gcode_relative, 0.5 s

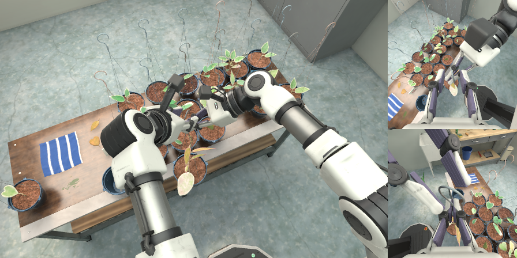R 625 46 1295, 19 80 -57, 97 -24 0, 1. L 620 51 1362, 35 -58 -74, -86 -51 0, 34. Camera 349 152 1891, 40 -18 -90, -42 -91 0

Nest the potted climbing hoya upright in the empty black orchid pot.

T1 G91 G1 X-0.3 Y0.1 Z0.2 A0.0 B0.0 C0.0 S0.2
T2 G91 G1 X2.3 Y-4.2 Z-1.8 A-0.1 B0.3 C0.0 S0.0
